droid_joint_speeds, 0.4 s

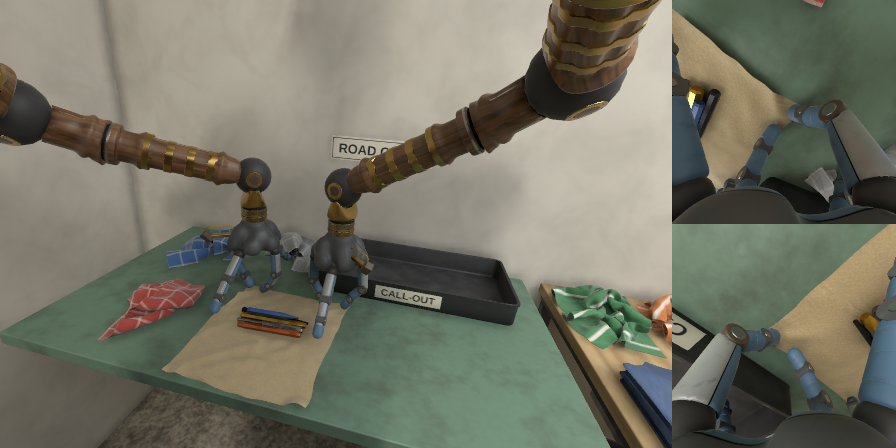R joints 22 76 -121 88 75 -59 -16, 628 -43 19, 0 0 -100, 0 100 0, 22, tips 0 -21 179, 146 0 158, 0 20 179, -146 0 157. L joints 44 61 -108 93 58 -76 -42, 630 169 19, 0 0 -100, 17 99 0, 21, tips 0 21 179, 146 0 158, 0 -20 179, -143 0 160. Torso joints 479. Base. Camera -42 -196 485, 90 22 -36, 26 -96 6

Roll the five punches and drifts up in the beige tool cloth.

[-0.01, -0.02, 0.00, -0.03, 0.00, 0.01, -0.02, 0.88, 0.000, 0.000, 0.000, 0.000, 0.000, 0.000, 0.001, 0.002, 0.001, 0.000, 0.000, 0.000, -0.01, -0.01, 0.00, -0.02, 0.00, 0.01, -0.01, 0.89, 0.000, 0.000, 0.000, 0.000, 0.000, 0.000, 0.000, 0.000, 0.000, 0.000, 0.000, 0.000, -0.001, 0.000, 0.000, 0.000]
